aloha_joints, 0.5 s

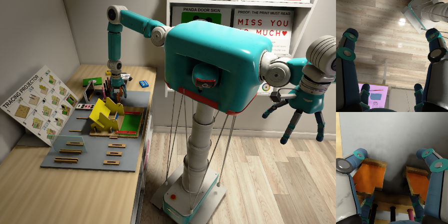R joints 17 104 -94 106 84 -12 6, 102 -605 49, 0 1 -100, 100 8 0, 102, tips 0 -58 123, 57 0 123, 0 58 123, -57 0 123. L joints 10 110 19 127 -56 99 -45, 265 390 464, 0 0 -100, 0 -100 0, 126, tips 0 73 123, 73 0 123, 0 -73 123, -73 0 123. Torso joints 599. Base. Camera 829 377 862, -61 -47 -63, -62 78 2
[0.170, 1.918, 0.333, 2.221, -0.985, 1.728, -0.791, 1.00, 0.000, 0.073, 0.123, 0.073, 0.000, 0.123, 0.000, -0.073, 0.123, -0.073, 0.000, 0.123, 0.291, 1.811, -1.635, 1.852, 1.466, -0.212, 0.106, 0.81, 0.000, -0.058, 0.123, 0.057, 0.000, 0.123, 0.000, 0.058, 0.123, -0.057, 0.000, 0.123, 0.599, 0.000, 0.000, 0.000]

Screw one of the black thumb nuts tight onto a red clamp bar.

[0.168, 1.930, 0.330, 2.220, -0.981, 1.718, -0.794, 1.00, 0.000, 0.073, 0.123, 0.073, 0.000, 0.123, 0.000, -0.073, 0.123, -0.073, 0.000, 0.123, 0.280, 1.764, -1.635, 1.810, 1.434, -0.203, 0.138, 0.81, 0.000, -0.058, 0.123, 0.058, 0.000, 0.123, 0.000, 0.057, 0.123, -0.058, 0.000, 0.123, 0.599, 0.000, 0.000, 0.000]
